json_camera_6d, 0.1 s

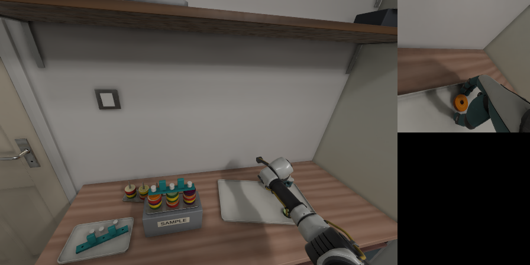R 400 287 810, -4 90 44, 74 -27 61, 48, tips 15 15 125, 24 78 125, 7 78 125, -10 40 66, -22 39 60. Base. Camera 622, 4 -89 -44
{"arm": {"position": [0.400, 0.287, 0.810], "rotation": [-0.669, -0.351, 0.655, 0.742, -0.268, 0.614], "gripper": 0.048, "thumb": [0.015, 0.015, 0.125], "index": [0.024, 0.078, 0.125], "middle": [0.007, 0.078, 0.125], "ring": [-0.010, 0.040, 0.066], "little": [-0.022, 0.039, 0.060]}, "base": [0.000, 0.000, 0.000]}

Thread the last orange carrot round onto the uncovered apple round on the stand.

{"arm": {"position": [0.401, 0.288, 0.811], "rotation": [-0.669, -0.351, 0.655, 0.742, -0.269, 0.614], "gripper": 0.038, "thumb": [0.015, 0.020, 0.125], "index": [0.024, 0.073, 0.125], "middle": [0.007, 0.073, 0.126], "ring": [-0.010, 0.040, 0.066], "little": [-0.021, 0.039, 0.059]}, "base": [0.000, 0.000, 0.000]}
